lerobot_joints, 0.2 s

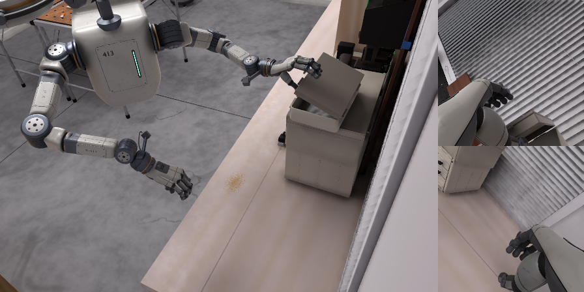R joints 70 25 -97 91 59 -31 15, 453 69 298, 8 12 -99, 47 87 14, 36, tips 15 21 125, 21 72 125, 4 72 125, -13 73 122, -28 75 109. L joints 130 139 -131 117 -47 -28 102, 351 570 509, 69 56 -46, -36 -28 -89, 71, tips 15 -4 124, 21 -90 125, 4 -90 125, -12 -90 122, -28 -92 108. Torso joints 938. Camera 1235 44 1207, -71 16 -69, 30 95 -9
{"right_j1.pos": 69.8, "right_j2.pos": 24.6, "right_j3.pos": -96.8, "right_j4.pos": 90.6, "right_j5.pos": 59.3, "right_j6.pos": -31.3, "right_j7.pos": 14.9, "right_grip.pos": 37, "right_thumb_x.pos": 14.6, "right_thumb_y.pos": 21.5, "right_thumb_z.pos": 124.5, "right_index_x.pos": 21.0, "right_index_y.pos": 71.7, "right_index_z.pos": 125.2, "right_middle_x.pos": 4.2, "right_middle_y.pos": 72.4, "right_middle_z.pos": 124.8, "right_ring_x.pos": -12.8, "right_ring_y.pos": 72.6, "right_ring_z.pos": 121.9, "right_little_x.pos": -27.5, "right_little_y.pos": 74.7, "right_little_z.pos": 109.4, "left_j1.pos": 129.8, "left_j2.pos": 139.3, "left_j3.pos": -131.3, "left_j4.pos": 117.4, "left_j5.pos": -46.6, "left_j6.pos": -27.5, "left_j7.pos": 101.8, "left_grip.pos": 74, "left_thumb_x.pos": 15.0, "left_thumb_y.pos": -4.1, "left_thumb_z.pos": 124.4, "left_index_x.pos": 21.0, "left_index_y.pos": -89.7, "left_index_z.pos": 125.5, "left_middle_x.pos": 4.1, "left_middle_y.pos": -89.7, "left_middle_z.pos": 125.4, "left_ring_x.pos": -12.5, "left_ring_y.pos": -89.9, "left_ring_z.pos": 121.6, "left_little_x.pos": -27.7, "left_little_y.pos": -91.7, "left_little_z.pos": 108.4, "t1.pos": 938.1}

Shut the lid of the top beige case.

{"right_j1.pos": 69.8, "right_j2.pos": 24.7, "right_j3.pos": -96.8, "right_j4.pos": 90.7, "right_j5.pos": 59.3, "right_j6.pos": -31.4, "right_j7.pos": 15.0, "right_grip.pos": 37, "right_thumb_x.pos": 14.2, "right_thumb_y.pos": 21.0, "right_thumb_z.pos": 124.5, "right_index_x.pos": 21.0, "right_index_y.pos": 72.2, "right_index_z.pos": 125.2, "right_middle_x.pos": 4.2, "right_middle_y.pos": 72.8, "right_middle_z.pos": 124.7, "right_ring_x.pos": -12.8, "right_ring_y.pos": 72.6, "right_ring_z.pos": 121.9, "right_little_x.pos": -27.5, "right_little_y.pos": 74.7, "right_little_z.pos": 109.4, "left_j1.pos": 129.2, "left_j2.pos": 141.1, "left_j3.pos": -133.7, "left_j4.pos": 117.1, "left_j5.pos": -53.9, "left_j6.pos": -27.8, "left_j7.pos": 107.8, "left_grip.pos": 73, "left_thumb_x.pos": 15.0, "left_thumb_y.pos": -4.9, "left_thumb_z.pos": 124.4, "left_index_x.pos": 21.0, "left_index_y.pos": -89.5, "left_index_z.pos": 125.5, "left_middle_x.pos": 4.0, "left_middle_y.pos": -89.5, "left_middle_z.pos": 125.4, "left_ring_x.pos": -12.5, "left_ring_y.pos": -89.7, "left_ring_z.pos": 121.6, "left_little_x.pos": -27.6, "left_little_y.pos": -91.0, "left_little_z.pos": 108.4, "t1.pos": 937.2}
